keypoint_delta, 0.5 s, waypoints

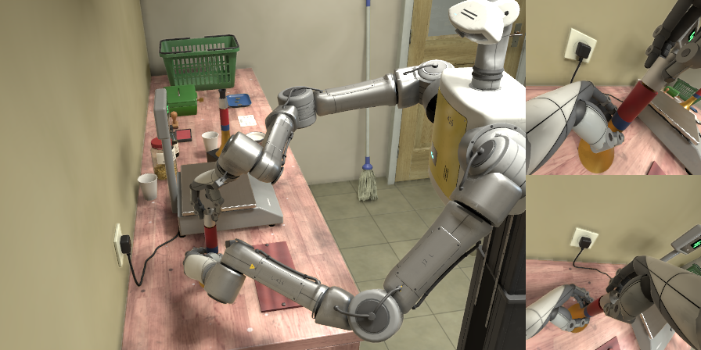R -167 720 1090, 1 100 3, -83 -1 56, 22, tips 16 32 134, 26 68 135, 6 72 136, -11 47 60. L -174 853 1092, 22 46 86, 97 0 -25, 24, tips 14 -25 134, 25 -64 136, 7 -66 135, -11 -64 131. Base. Camera 941, -2 49 87, 100 4 0

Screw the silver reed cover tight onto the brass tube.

R499500501507500500494500502t499496500i500505500m500504500r500499500 L500502499487496506514496499t492469490i498515494m499509496r500503499 B500500500
